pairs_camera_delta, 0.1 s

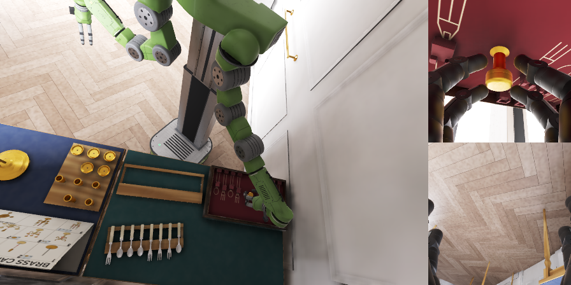R -686 -595 1061, -49 25 84, 28 95 -12, 126, tips 18 -74 147, 18 74 147, -18 74 147, -18 -74 147. L 194 280 1065, -33 -8 94, -93 17 -31, 25, tips 19 21 147, 18 -20 146, -18 -20 146, -18 20 146. Base. Camera 1100, 22 -42 -88

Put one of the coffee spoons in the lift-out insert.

R: position x=+0 y=+0 z=+0 rotation rx=+0.0 ry=+0.1 rz=-0.1 | L: position x=+0 y=+0 z=+0 grip=+6 thumb thumb_x=+0 thumb_y=+2 thumb_z=+0 index index_x=+0 index_y=-4 index_z=+0 middle middle_x=+0 middle_y=-3 middle_z=+0 ring ring_x=+0 ring_y=+3 ring_z=+0 | base forward=+0 left=+0 turn_left=+0.0
